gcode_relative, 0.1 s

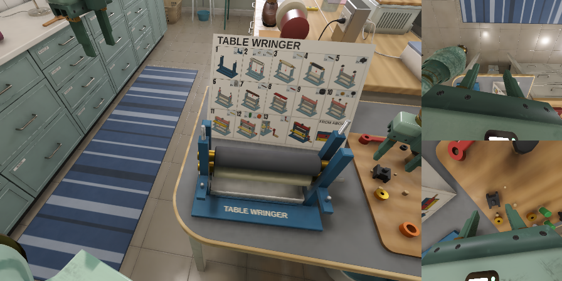R 630 -255 81, -1 -1 -100, -11 -99 1, 58. L 496 463 286, 0 1 -100, 100 5 0, 54. Base. Head 25 49. Camera 170 33 494, 60 28 -75, 42 -91 0

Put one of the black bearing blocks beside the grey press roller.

T1 G91 G1 X1.0 Y-0.9 Z-4.7 A0.0 B0.0 C0.0 S33.7
